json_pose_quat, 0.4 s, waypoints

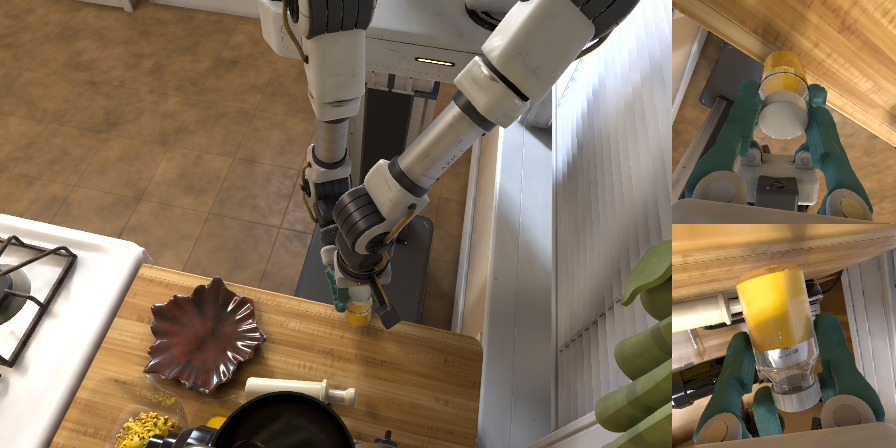R 474 41 63, 79 44 -42, -49 87 0, 42. L 481 44 108, 0 0 -100, 32 -95 0, 33. Camera 801 82 787, -53 -12 -84, -23 97 0
{"right": {"position": [0.474, 0.041, 0.063], "rotation": [0.521, -0.213, 0.816, 0.134], "gripper": 0.042}, "left": {"position": [0.481, 0.044, 0.108], "rotation": [0.002, -0.987, -0.163, -0.001], "gripper": 0.033}}

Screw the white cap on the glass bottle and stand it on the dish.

{"right": {"position": [0.474, 0.042, 0.064], "rotation": [0.517, -0.218, 0.816, 0.140], "gripper": 0.033}, "left": {"position": [0.481, 0.043, 0.108], "rotation": [0.002, -0.987, -0.161, 0.000], "gripper": 0.052}}
